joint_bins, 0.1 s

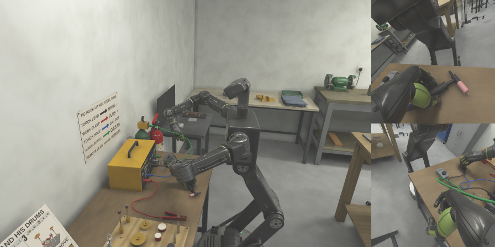R joints 107 48 -124 82 -53 88 94, 416 -322 116, -19 -37 -91, -47 85 -25, 15, tips 17 26 107, 17 69 108, 6 43 74, -10 40 66, -21 39 60. L joints 78 36 -103 103 116 -78 -84, 300 125 19, -12 17 -98, 84 54 -1, 19, tips 15 -27 125, 21 -62 126, 4 -60 126, -13 -59 122, -28 -63 110. Torso joints 457. Base. Camera 177 1378 947, 11 -92 -38, -99 -13 1

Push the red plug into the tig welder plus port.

128 128 128 128 128 128 128 41 128 128 128 128 128 128 128 128 128 128 128 128 128 128 128 128 128 128 128 128 128 128 7 129 123 126 128 130 127 128 128 128 128 128 128 128 129 128 128 128 128 128
